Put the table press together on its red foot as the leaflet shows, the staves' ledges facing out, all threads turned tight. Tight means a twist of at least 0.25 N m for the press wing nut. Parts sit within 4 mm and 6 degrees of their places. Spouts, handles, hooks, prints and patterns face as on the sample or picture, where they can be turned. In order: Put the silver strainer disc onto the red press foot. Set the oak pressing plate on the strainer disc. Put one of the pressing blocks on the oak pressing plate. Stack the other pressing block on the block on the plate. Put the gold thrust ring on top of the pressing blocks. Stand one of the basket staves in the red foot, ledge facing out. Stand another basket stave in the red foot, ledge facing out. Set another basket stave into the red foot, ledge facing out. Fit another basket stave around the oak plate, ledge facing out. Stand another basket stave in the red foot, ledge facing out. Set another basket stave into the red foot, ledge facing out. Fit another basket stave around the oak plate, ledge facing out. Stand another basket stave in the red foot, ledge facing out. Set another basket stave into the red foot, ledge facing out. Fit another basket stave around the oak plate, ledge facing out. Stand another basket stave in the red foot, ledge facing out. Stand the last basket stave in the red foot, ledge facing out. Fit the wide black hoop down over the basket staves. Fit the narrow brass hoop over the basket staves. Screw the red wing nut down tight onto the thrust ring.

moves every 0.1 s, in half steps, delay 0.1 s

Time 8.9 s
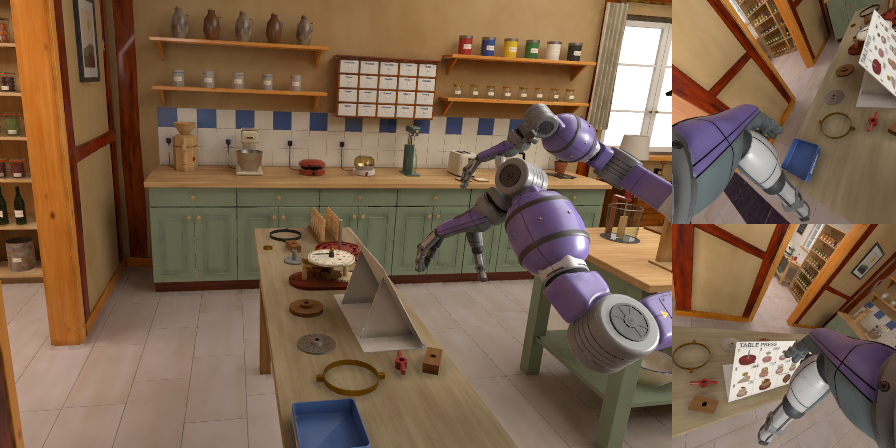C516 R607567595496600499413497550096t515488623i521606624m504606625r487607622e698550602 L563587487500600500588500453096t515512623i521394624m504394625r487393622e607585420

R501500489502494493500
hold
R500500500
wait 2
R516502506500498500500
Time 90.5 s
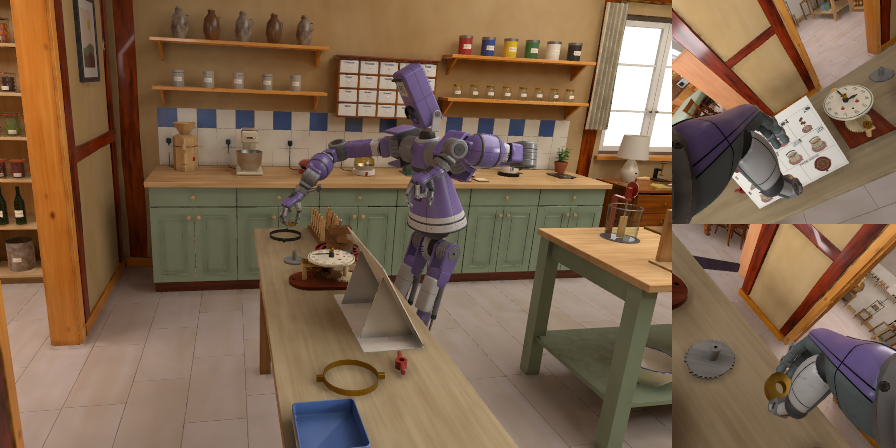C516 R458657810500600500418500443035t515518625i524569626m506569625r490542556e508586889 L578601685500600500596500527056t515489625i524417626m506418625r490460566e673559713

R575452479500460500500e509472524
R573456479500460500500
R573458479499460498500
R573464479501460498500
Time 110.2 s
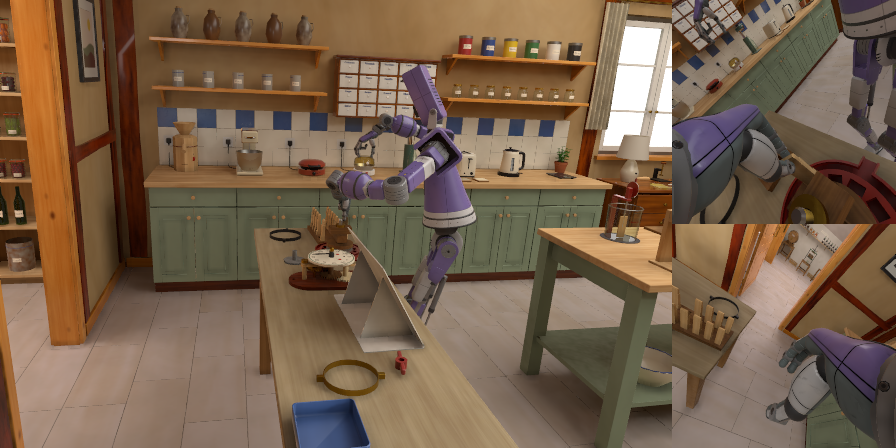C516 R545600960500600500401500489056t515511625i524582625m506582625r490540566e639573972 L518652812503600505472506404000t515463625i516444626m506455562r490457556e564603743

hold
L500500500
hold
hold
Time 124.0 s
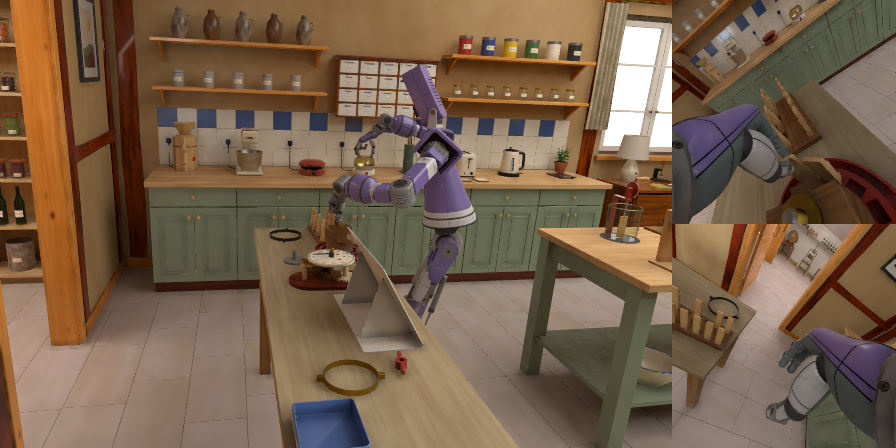C516 R545600960500600500401500489056t515511625i524582625m506582625r490540566e639573972 L509654813499600506526506404000t515464624i516445626m507455563r490456555e570605740

L500504500
L500504500
L500504500
L500504500
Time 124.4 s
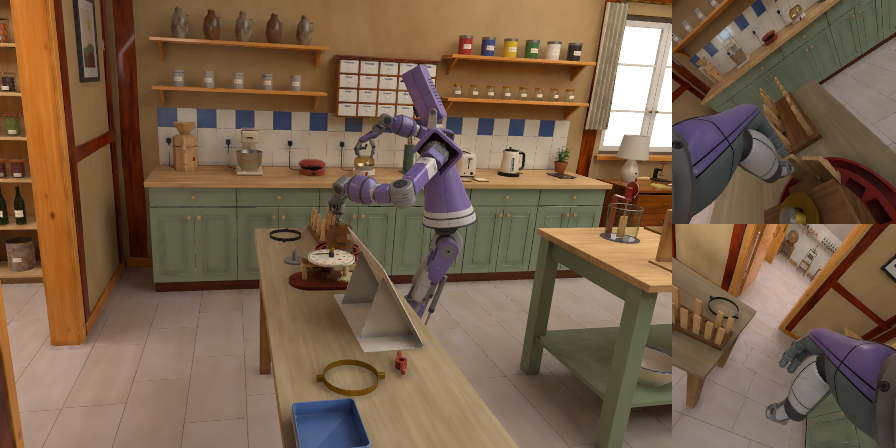C516 R545600960500600500401500489056t515511625i524582625m506582625r490540566e639573972 L509655813499600506526506404000t515464624i516445626m507455563r490456555e570605740

L500506500
L500508500
L500510500
L500510500
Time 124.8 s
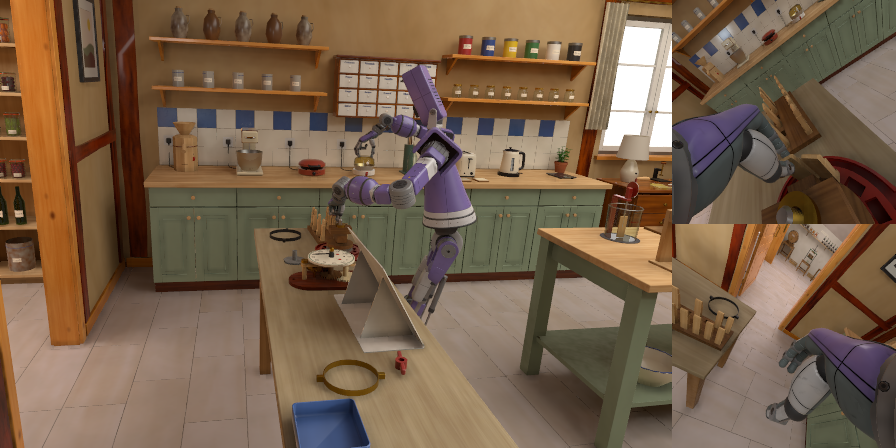C516 R545600960500600500401500489056t515511625i524582625m506582625r490540566e639573972 L509657813499600506526506404000t515464624i516445626m507455563r490456555e570605740

L500510500
L500506500
hold
hold
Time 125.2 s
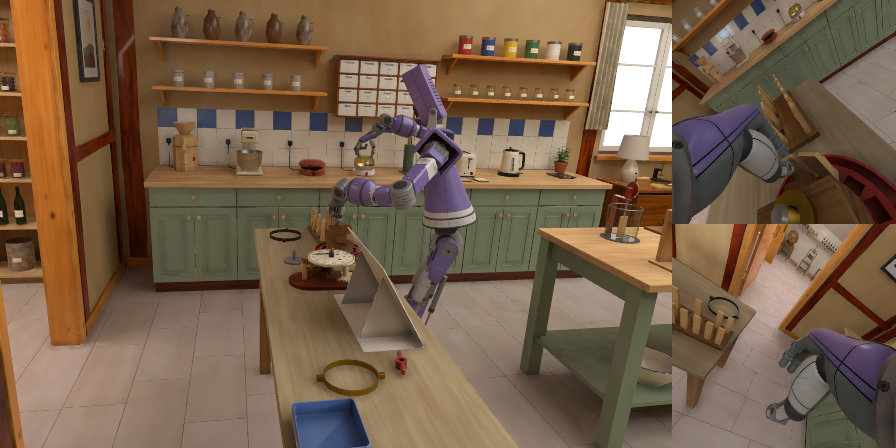C516 R545600960500600500401500489056t515511625i524582625m506582625r490540566e639573972 L509658813499600506526506404000t515464624i516444626m507455563r490456555e570606740

Lt501493498i501506498
Lt500501500i500501500
L500498500i500499500
Lt500502500i500499500
Lt500502500i500498500
L500494500t500502500i499497500
L500482500t500506499i499492499m500502503r500502504
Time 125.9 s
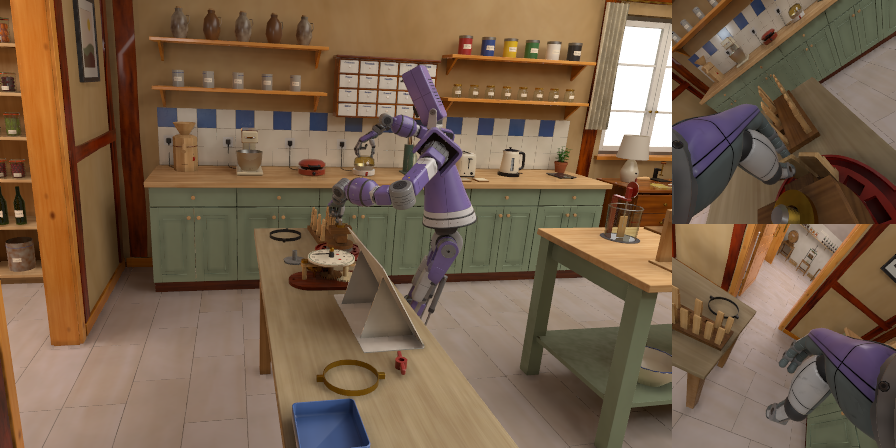C516 R545600960500600500401500489056t515511625i524582625m506582625r490540566e639573972 L509658813499600506526506404003t515467625i516443626m507455563r490456555e570606740

L499470502500498500500t500504500m500501503r500503506
L493472512499488498500m499501507r500502507
L488480524501478496500i500498500r500501506
L482484538502470493500r500501505
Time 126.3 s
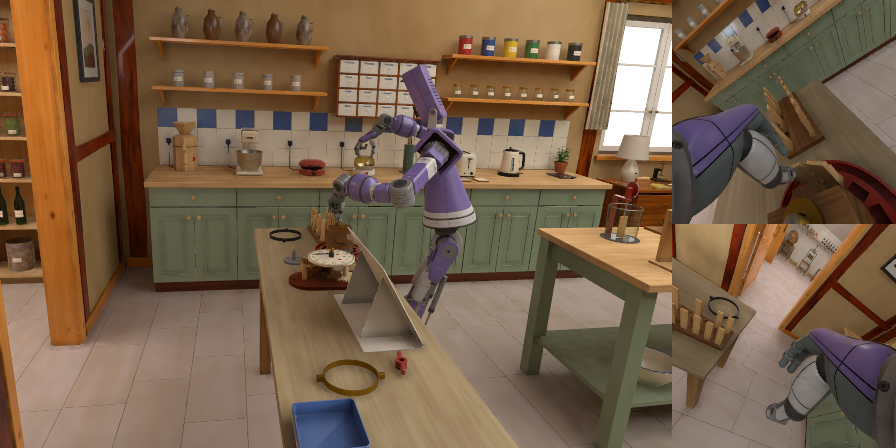C516 R545600960500600500401500489056t515511625i524582625m506582625r490540566e639573972 L508653814499600506531506405010t514471625i515435625m506457568r490459562e570605740

L480484545504464493500i500501500m500500502
L477484552504460493500m500500502
L476484555505460495500m500500502
L475482557505462495500m500500502
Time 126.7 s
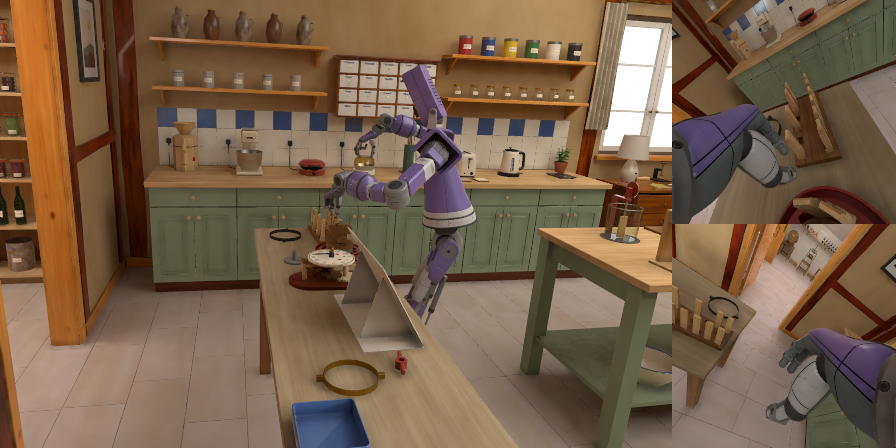C516 R545600960500600500401500489056t515511625i524582625m506582625r490540566e639573972 L504650824503600509555506417010t514471625i515435625m506457571r490460566e566607744

L475482559505462495500m500500502
L473482566507462494500m500500502e464516548
L473484568507462494500
L474488570507462496500
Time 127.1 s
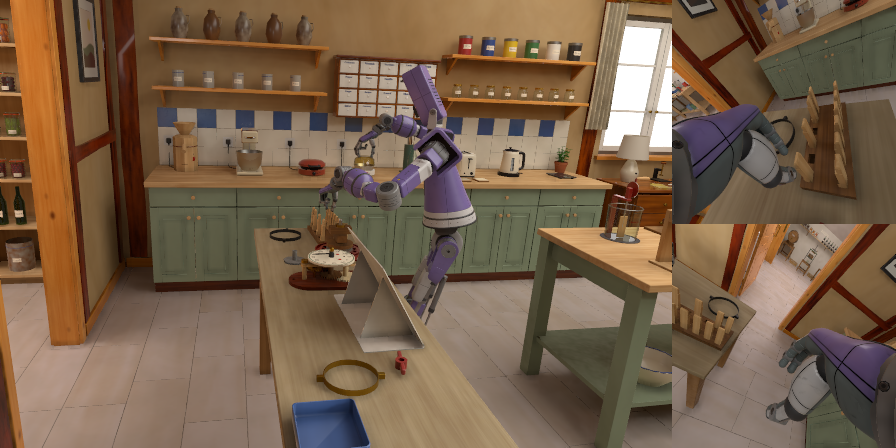C516 R545601960500600500401500489056t515511625i524582625m506582625r490540566e639573972 L498646837504599514576506435010t514471625i515435625m506457573r490460566e559611753

L473492572507460496500
L471494575507460496500
L472496577507460496500
L474502576508462498500
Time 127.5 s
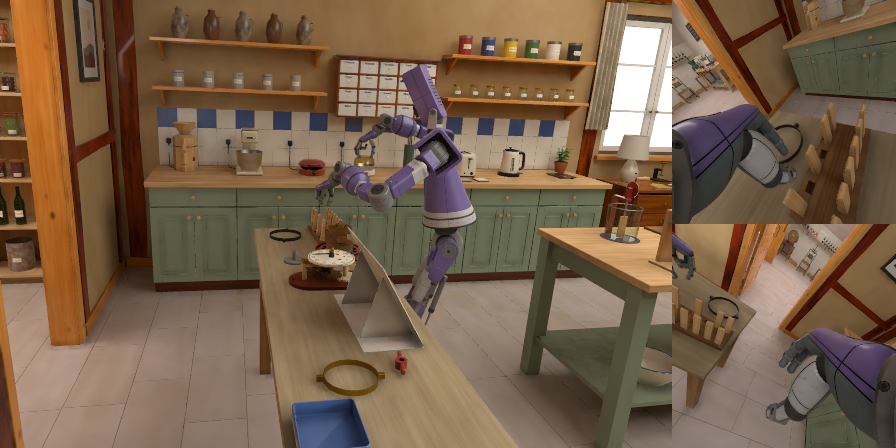C516 R545600960500600500401500489056t515511625i524582625m506582625r490540566e639573972 L493644853503598520591505459010t514471625i515436625m506457574r490460566e552616768

L476506577508462500500
L476512575508462500500
L477516573508460500500
L479520572508460500500
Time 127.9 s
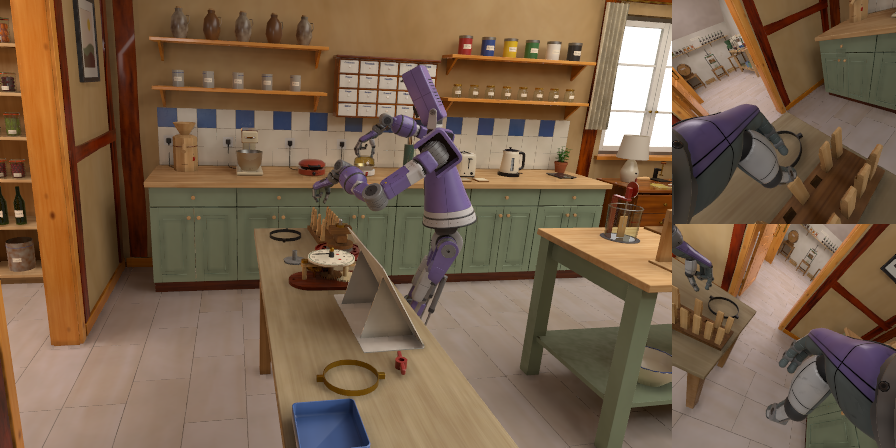C516 R545600960500600500401500489056t515511625i524582625m506582625r490540566e639573972 L487646869498597526599506486010t514471625i515436625m506457574r490460566e548620786

L480526568508462500500
L482534561509462502500
L486542552507462502500e510506572
L491546534505468503500
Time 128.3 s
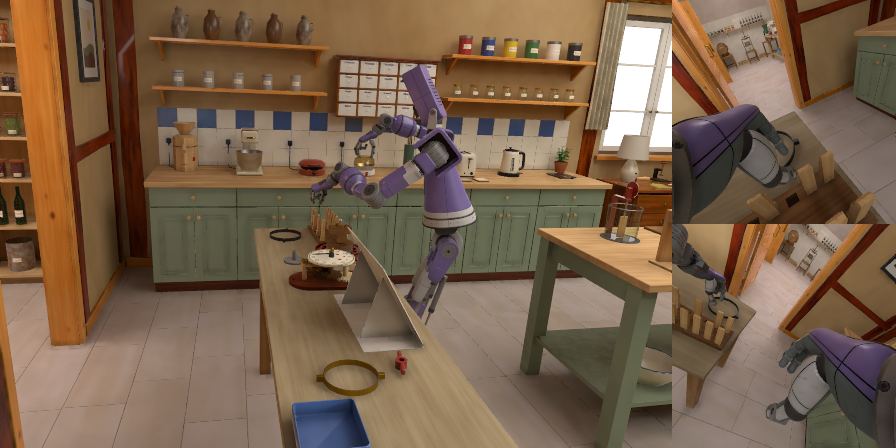C516 R545600960500600500401500489056t515511625i524582625m506582625r490540566e639573972 L483652883490595530599505514010t514471625i515436625m506457574r490460566e549623805

L495546518505476503500
L500544506
L501542502502496501500
L500528500
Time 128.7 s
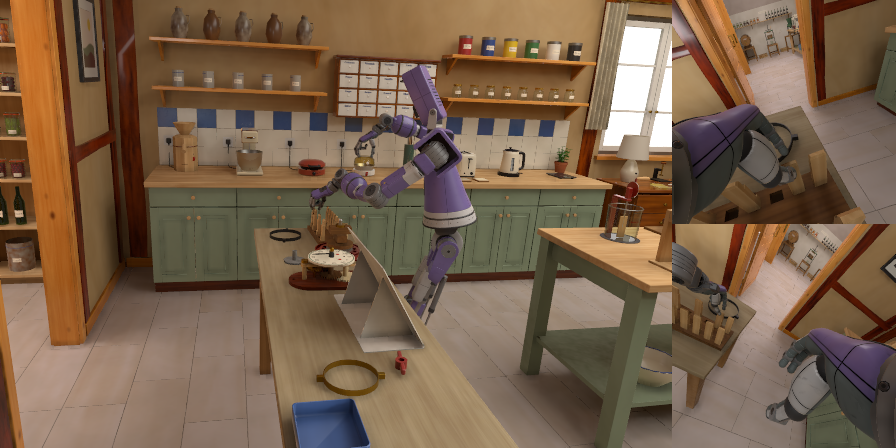C516 R545600960500600500401500489056t515511625i524582625m506582625r490540566e639573972 L482661886485594531596506528010t514471625i515436625m506457574r490460566e551625813

L500510500500500500500
hold
hold
Lt501496500i500502500
Lt500494500i500504500
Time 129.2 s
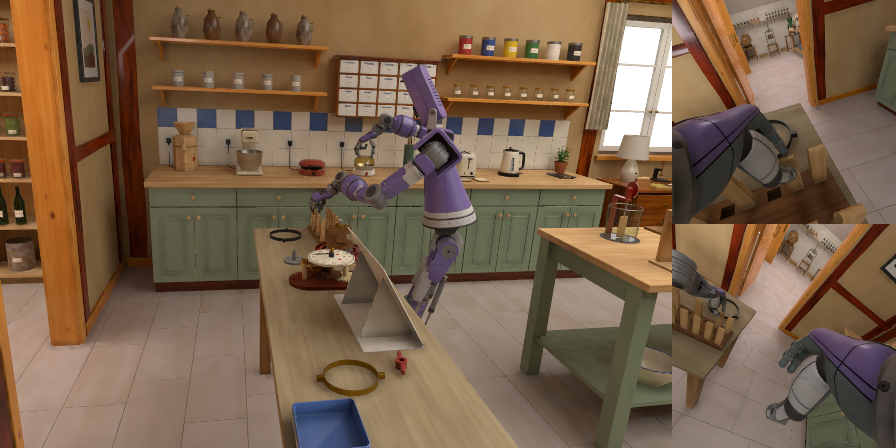C516 R545600960500600500401500489056t515511625i524582625m506582625r490540566e639573972 L482663886485594531596506529010t514471625i515436625m506457574r490460566e552626814

Li500504500
Lt500494500i500505500
Lt500495500i500505500
Lt500495500i500505500
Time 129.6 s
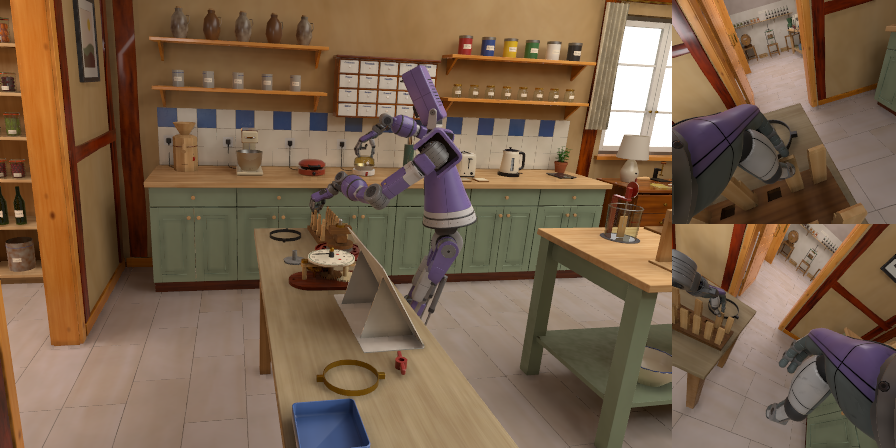C516 R545600960500600500401500489056t515511625i524582625m506582625r490540566e639573972 L482663886485594531596506528002t515465625i515440625m506457574r490460566e552626814

Lt500498500i500502500
Lt501494498i501505498
Lt501490496i502509496m500500497r500500497
Lt501487495i502512495
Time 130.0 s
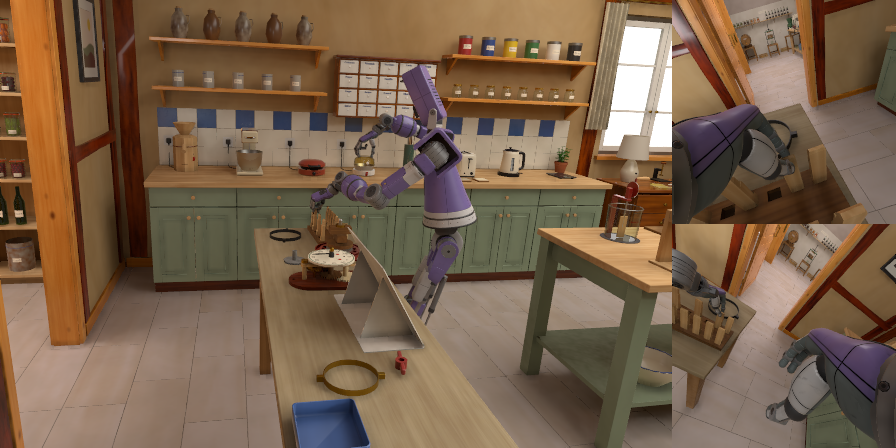C516 R545600960500600500401500489056t515511625i524582625m506582625r490540566e639573972 L482663886485594531596506528000t515463625i516442626m506457574r490460566e552626814

L500498500m500500497r500500497
L500482500m500500497r500500497
L497462497500502500500m500500497r500500497
L488446479500510500500m500500497
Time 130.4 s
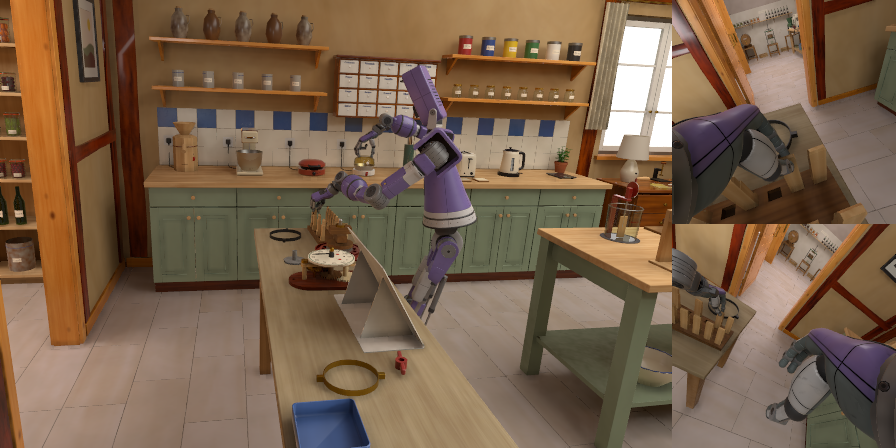C516 R545601960500600500401500489056t515511625i524582625m506582625r490540566e639573972 L482662886485594531596506528000t515461624i516443625m506457571r490460562e552625814

L480438458500518500500m500500497r500499497
L467438435499528498500e472472425
L462440417499534498500t502488496m500500497r500499497e472466410
L473448406499538498500e483472397
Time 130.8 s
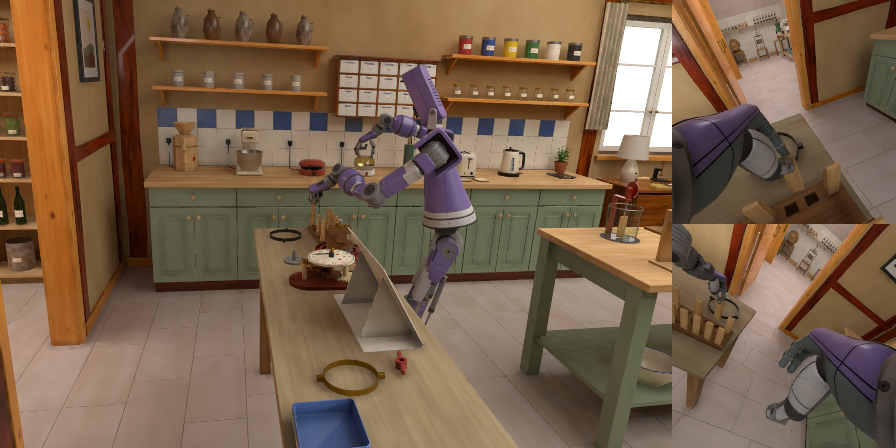C516 R545600960500600500401500489056t515511625i524582625m506582625r490540566e639573972 L478650879489594532598506517000t515461624i516443625m506456567r490459559e548622804

L494460400499538498500m500500497r500499498e498480390
L512462397502538499500
L527460397502538499500
L538464400499538498500m500499499r500498499
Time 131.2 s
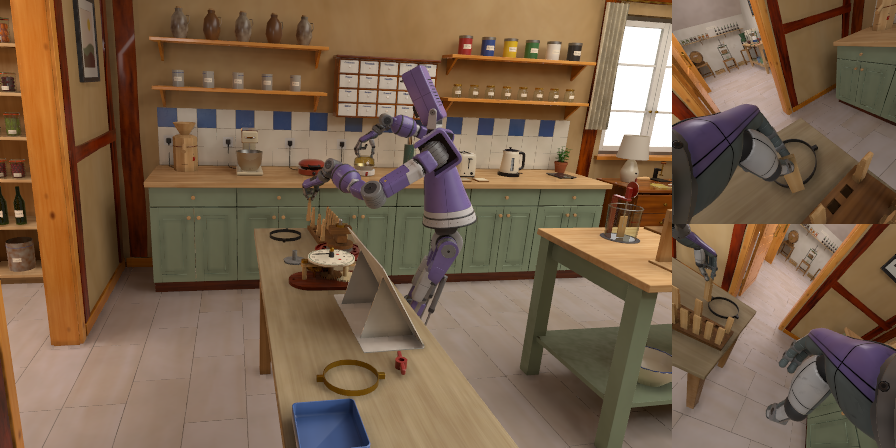C516 R545600960500600500401500489056t515511625i524582625m506582625r490540566e639573972 L476640858498594534599505490000t515461624i516443625m506456564r490458556e547617782

L542464405499538498500
L545462402501538498500
L547464403501538498500
L549466407500538500500
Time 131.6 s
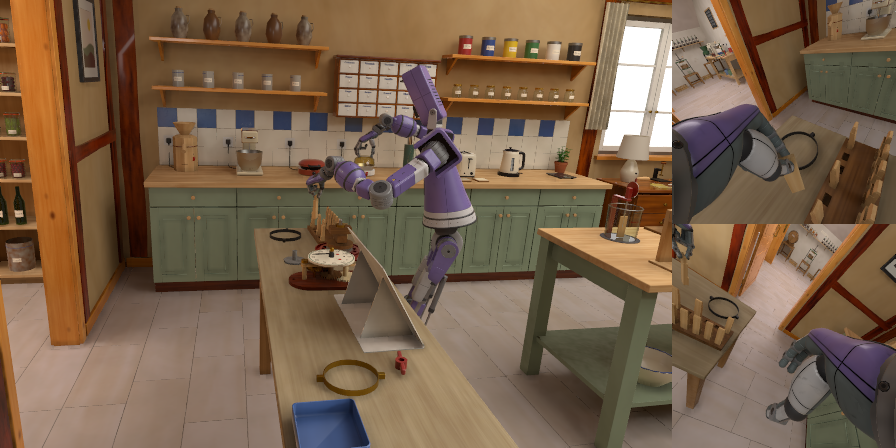C516 R545601960500600500401500489056t515511625i524582625m506582625r490540566e639573972 L485632837508594533593505463000t515461624i516443625m507455563r490456555e553611761

L552468404500538500500
L551476409501536498500
L549486416501534498500
L536504438499526498500
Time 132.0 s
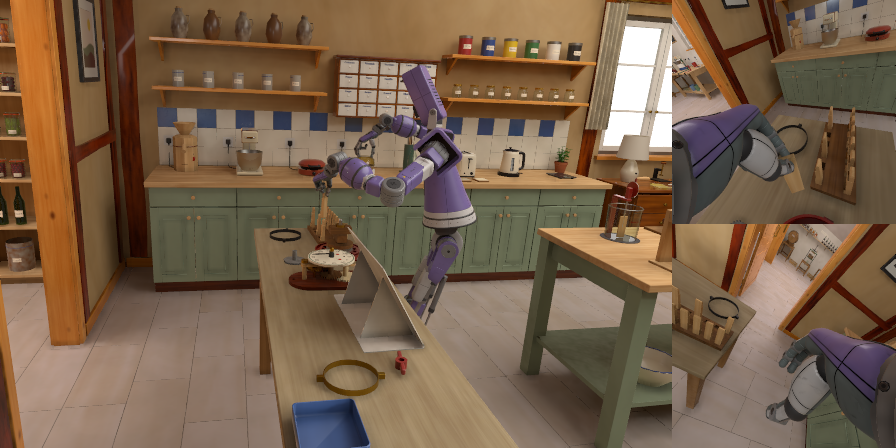C516 R545600960500600500401500489056t515511625i524582625m506582625r490540566e639573972 L495625818516594530580506440000t515461624i516443625m507455563r490456555e563604745

L523518462499518498500
L510518483
hold
L500502500499500498500
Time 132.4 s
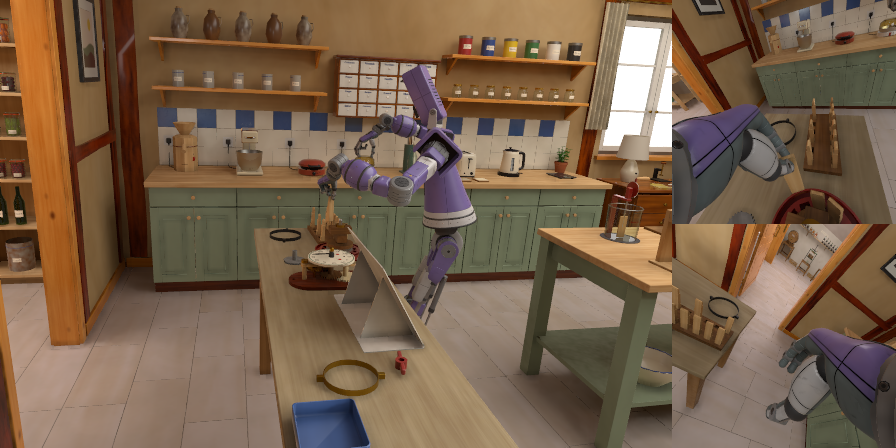C516 R545601960500600500401500489056t515511625i524582625m506582625r490540566e639573972 L501627808520594528571506429000t515461624i516443625m507455563r490456555e568603740

hold
L500502500
L500516500
L502534499
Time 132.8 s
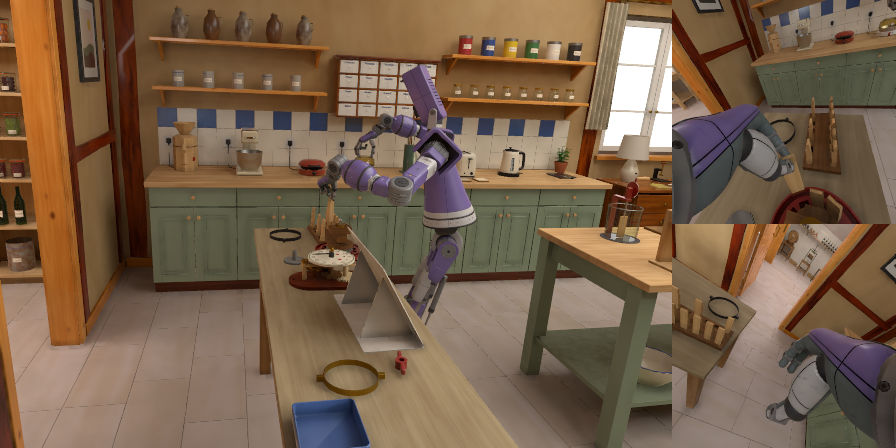C516 R545600960500600500401500489056t515511625i524582625m506582625r490540566e639573972 L501627808521594528571505429000t515461624i516443625m507455563r490456555e568603740

L503558497500502500500
L503576497
L501588498
L500586500
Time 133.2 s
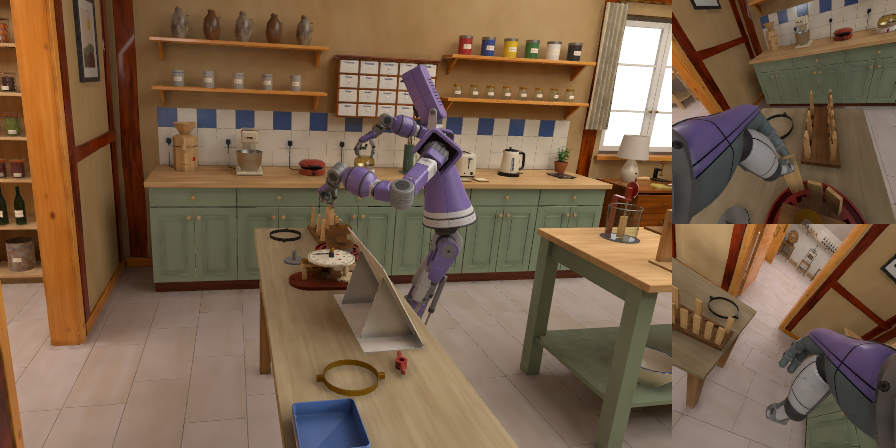C516 R545600960500600500401500489056t515511625i524582625m506582625r490540566e639573972 L502638808521594527570505429000t515461624i516443625m507455563r490456555e570606740

L500568500e506518507
L500544500
L499522498
L500508500
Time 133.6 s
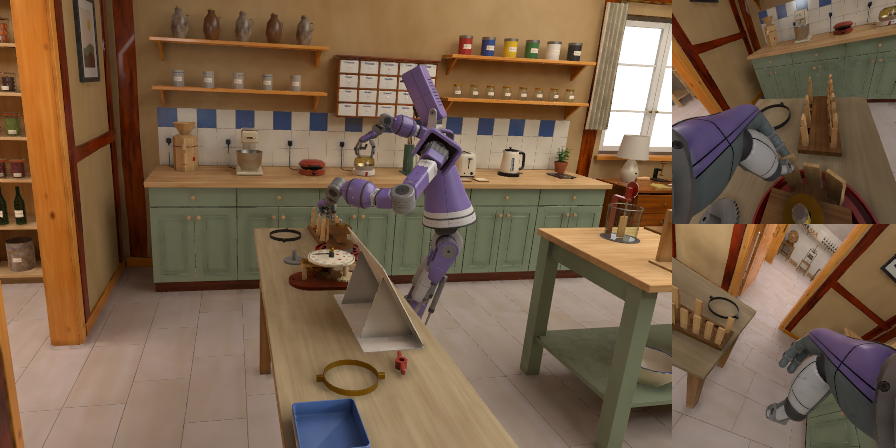C516 R545600960500600500401500489056t515511625i524582625m506582625r490540566e639573972 L502653808521594527570505429000t515461624i516443625m507455563r490456555e572611742

hold
hold
L500500500
L498502501
L496504501
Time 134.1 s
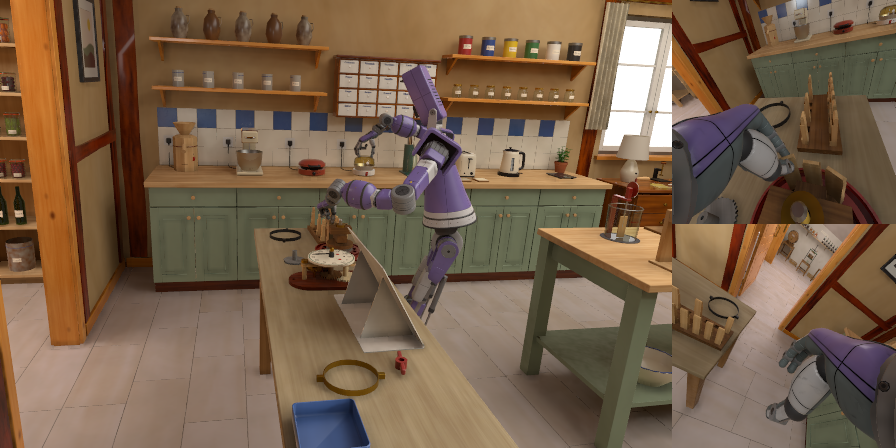C516 R545600960500600500401500489056t515511625i524582625m506582625r490540566e639573972 L502654808521594527570505429000t515461624i516443625m507455563r490456555e572611742

L498506501
L500506500
L500504500
L500504500
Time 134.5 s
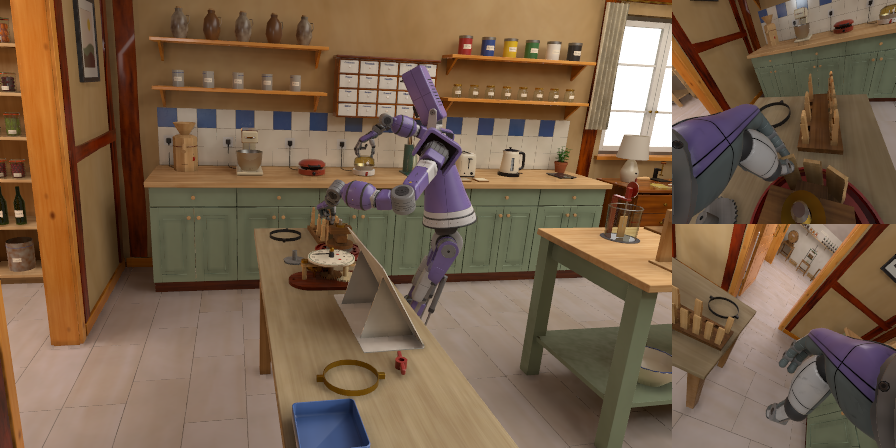C516 R545600960500600500401500489056t515511625i524582625m506582625r490540566e639573972 L501655808521594527570505429000t515461624i516443625m507455563r490456555e572612743

L500504500
L500506500
L500506500
L500506500
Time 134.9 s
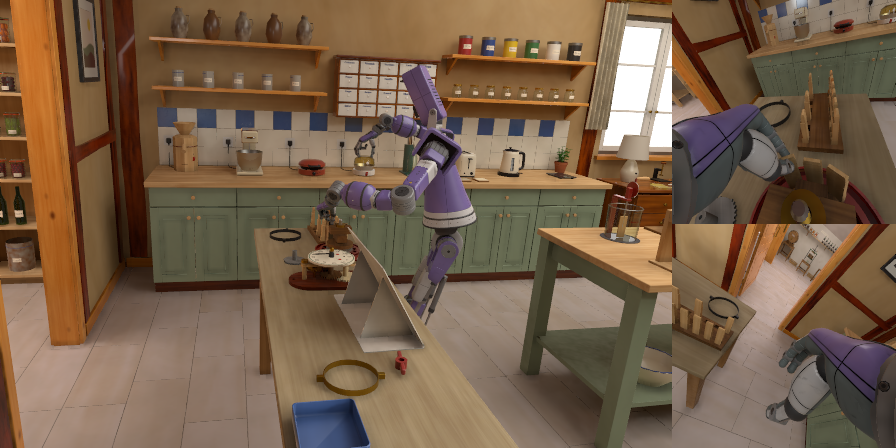C516 R545600960500600500401500489056t515511625i524582625m506582625r490540566e639573972 L501656808521594527570505429000t515461624i516443625m507455563r490456555e572612743

L500508500
L500510500
L500512500
L500510500
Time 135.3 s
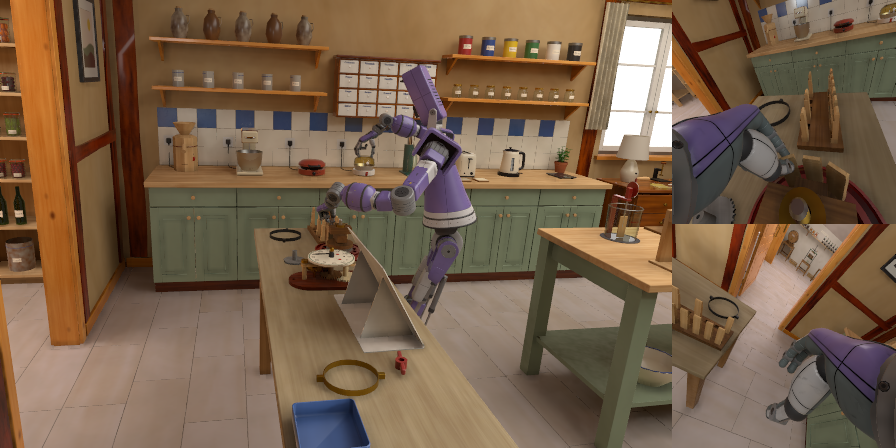C516 R545600960500600500401500489056t515511625i524582625m506582625r490540566e639573972 L501657808521594527570505429000t515461624i516443625m507455563r490456555e572613743

hold
L500500500
hold
hold
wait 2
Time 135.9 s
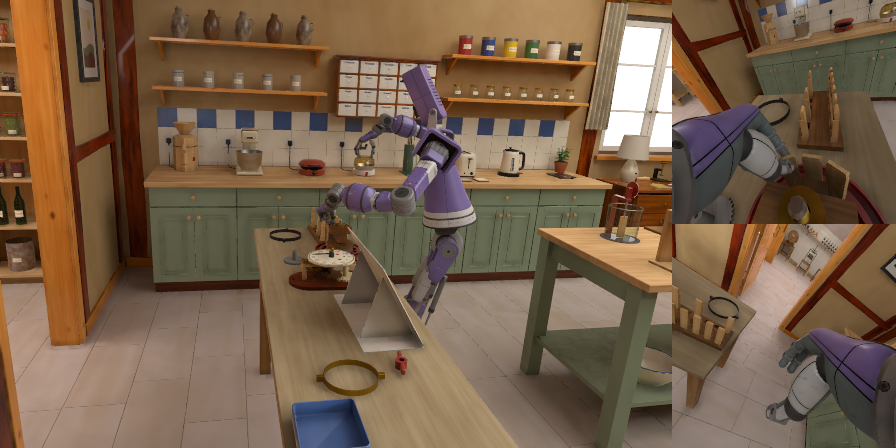C516 R545600960500600500401500489056t515511625i524582625m506582625r490540566e639573972 L501658808521594527570505429000t515462624i516443625m507455563r490456555e572613743

hold
L499500498t502489496i502510497
L499498498t501495499i501505499
L500498500t500501500i500499500
hold
L500498500t500502500i499498500
